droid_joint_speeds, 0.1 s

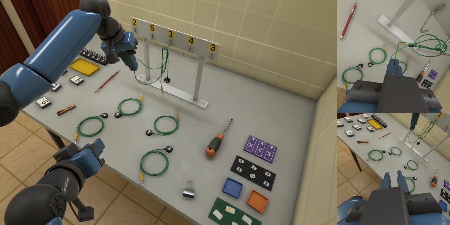R joints -54 -17 120 -19 -48 -9, 375 96 974, 67 51 -54, 74 -51 43, 22. L joints 7 26 86 7 -91 28, 659 255 990, 37 -9 -92, 50 -82 28, 2. Torso joints 757. Camera 269 -224 1424, 52 42 -74, 65 -76 2

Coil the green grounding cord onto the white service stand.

[0.00, 0.00, 0.00, 0.00, 0.00, 0.00, 0.77, -0.17, 0.25, -0.05, -0.07, -0.30, 1.11, 0.96, 0.000]
